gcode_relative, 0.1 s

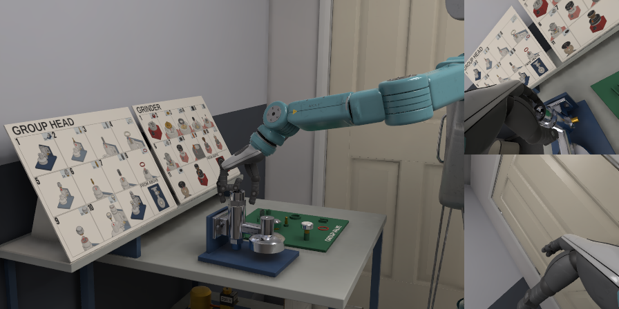R 311 -463 362, 94 33 -1, 32 -89 32, 96, tips 15 -12 123, 21 106 124, 4 106 125. L 452 597 148, 0 0 -100, -87 -50 0, 36, tips 16 -12 124, 15 -82 125, 6 -43 73. Base. Camera -304 1555 485, 62 -76 -19, -78 -63 1

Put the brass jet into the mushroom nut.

T2 G91 G1 X0.0 Y0.0 Z0.0 A0.0 B0.0 C0.0 S35.0
